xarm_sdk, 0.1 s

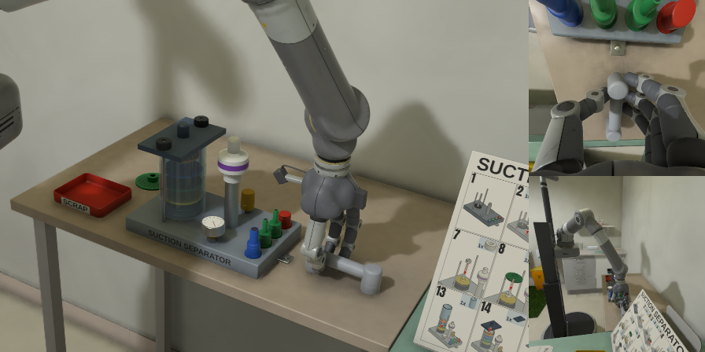R 373 -526 40, 6 -1 -100, 96 -26 6, 18, tips 0 -21 175, 30 19 177, 0 20 178, -30 19 178. Base. Camera -741 -644 782, 86 18 -47, 24 -97 6
arm.set_servo_cartesian([373.1, -525.7, 39.9, 176.7, -0.2, 75.0])
arm.set_gripper_position(98)
arm.move_thumb(0.0, -21.2, 175.0)
arm.move_index(30.3, 19.3, 177.4)
arm.move_middle(0.0, 19.6, 177.7)
arm.move_ring(-30.3, 19.1, 177.5)
base.move(0.0, 0.0, 0.0)

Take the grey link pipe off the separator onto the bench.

arm.set_servo_cartesian([373.2, -525.8, 37.3, 176.5, 0.1, 75.0])
arm.set_gripper_position(22)
arm.move_thumb(0.0, -19.2, 174.0)
arm.move_index(30.3, 18.3, 176.9)
arm.move_middle(0.0, 18.7, 177.2)
arm.move_ring(-30.3, 18.1, 177.0)
base.move(-0.2, 0.0, 0.0)
